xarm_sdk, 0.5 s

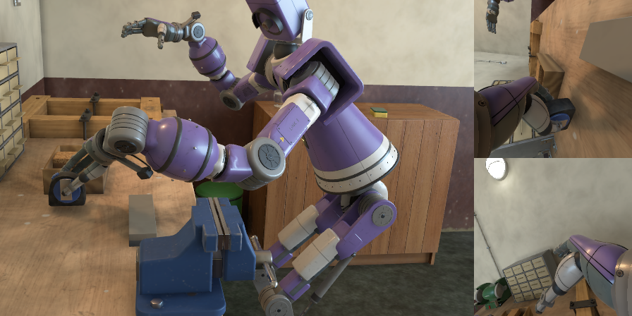R 500 -240 312, 37 86 -35, 89 -22 41, 96, tips 15 -12 123, 21 106 124, 4 106 125, -13 107 122. L 644 383 51, 71 -3 -70, 5 100 0, 27, tips 15 -24 124, 21 -66 125, 4 -65 126, -13 -65 122. Camera 484 1456 438, -16 -94 -29, -99 16 5
right.set_servo_cartesian([500.0, -240.2, 312.0, 130.6, -57.7, 120.7])
right.set_gripper_position(850)
right.move_thumb(14.9, -12.0, 123.1)
right.move_index(21.1, 105.6, 124.2)
right.move_middle(3.9, 106.3, 125.3)
right.move_ring(-12.6, 106.7, 121.6)
left.set_servo_cartesian([644.3, 383.4, 50.7, 179.9, 45.6, 177.2])
left.set_gripper_position(235)
left.move_thumb(15.1, -24.0, 124.2)
left.move_index(21.2, -65.8, 125.4)
left.move_middle(4.1, -65.4, 125.8)
left.move_ring(-12.7, -64.7, 122.1)

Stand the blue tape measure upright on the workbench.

right.set_servo_cartesian([499.6, -240.5, 312.2, 130.5, -57.7, 120.7])
left.set_servo_cartesian([644.0, 382.2, 37.8, 179.8, 45.6, 177.1])
left.set_gripper_position(106)
left.move_thumb(14.4, -34.5, 121.7)
left.move_index(20.7, -60.8, 123.4)
left.move_middle(4.1, -62.9, 124.3)
left.move_ring(-12.7, -62.8, 121.6)
